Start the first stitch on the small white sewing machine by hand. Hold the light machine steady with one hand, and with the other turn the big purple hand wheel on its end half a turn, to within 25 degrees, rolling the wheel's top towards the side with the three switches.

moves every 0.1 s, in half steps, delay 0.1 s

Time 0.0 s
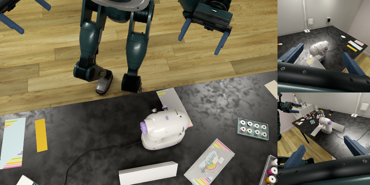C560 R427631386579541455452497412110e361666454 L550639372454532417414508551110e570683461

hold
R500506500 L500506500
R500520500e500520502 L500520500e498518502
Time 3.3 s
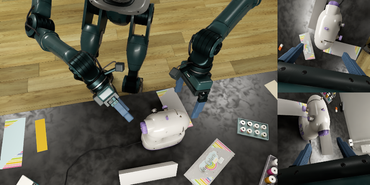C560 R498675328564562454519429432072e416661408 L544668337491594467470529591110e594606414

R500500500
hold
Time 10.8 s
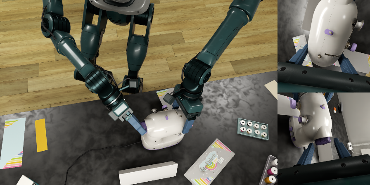C560 R509686320564559451517426434055e430660408 L543690330491594467471529591080e587606403

R500500500504500500460
R500500500500500500460
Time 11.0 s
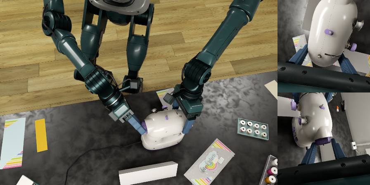C560 R509686320564561454518430431042e432657407 L543690330491594467471529591080e587606403

R500500500500500500490
R500500500500500500490
R500500500496500500490
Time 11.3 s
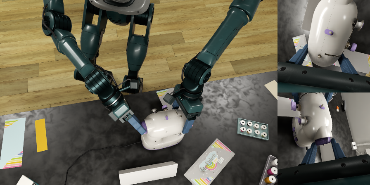C560 R509686320564561454518430431041e432657407 L543690330491594467471529591080e587606403

R500500498488500497500
R500500498478500496500
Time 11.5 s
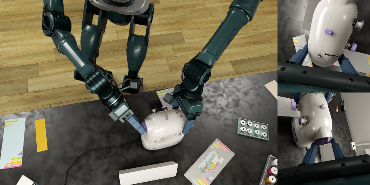C560 R510686320564560452517428433041e432657408 L543690330491594467471529591080e587606403

R498498498466500493500 L500500500500500500500
R498498498459500491500
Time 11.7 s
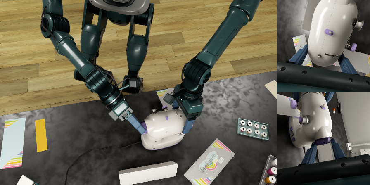C560 R510686320566554447516421440041e429660409 L543690330491594467470529591080e587606403

R498498498455500488500
R498498498453502488500
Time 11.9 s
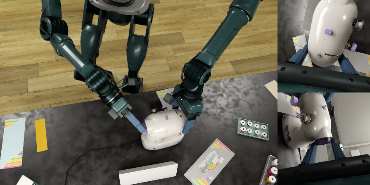C560 R510686319568541439512412454041e426666411 L543690330491594467470529591080e587606403

R498498498453502488500
R500498500455500488500
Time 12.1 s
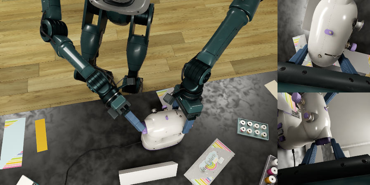C560 R510685320569526433508405471041e424671414 L543690330491594467470529591080e587606403

R500498498455502488500
R500500498455502488500
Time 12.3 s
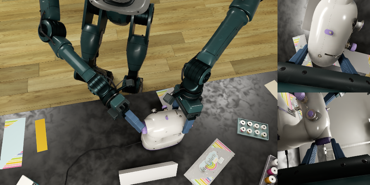C560 R510685319570510430503401488041e422673415 L543690330491594467470529591080e587606403

R498500498457502488500
R498502498463502491500
